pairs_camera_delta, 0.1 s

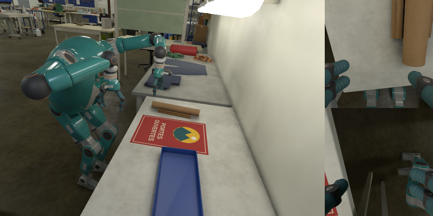R -252 -10 921, -8 88 47, -97 -18 16, 79, tips 0 -49 146, 12 48 146, -12 48 146. L -32 -113 1165, -9 88 47, -32 42 -85, 76, tips 0 47 146, 12 -46 147, -12 -46 147. Base. Camera 554, 8 -88 -47

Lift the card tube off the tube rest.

R: position x=+1 y=+0 z=+0 rotation rx=+0.0 ry=+0.0 rz=+0.1 grip=+1 thumb thumb_x=+0 thumb_y=-1 thumb_z=+0 index index_x=+0 index_y=+1 index_z=+0 middle middle_x=+0 middle_y=+1 middle_z=+0 | L: position x=+1 y=+0 z=+0 rotation rx=+0.0 ry=+0.0 rz=+0.1 grip=+1 thumb thumb_x=+0 thumb_y=+1 thumb_z=+0 index index_x=+0 index_y=+0 index_z=+0 middle middle_x=+0 middle_y=+0 middle_z=+0 | base forward=+39 left=-31 turn_left=+1.4
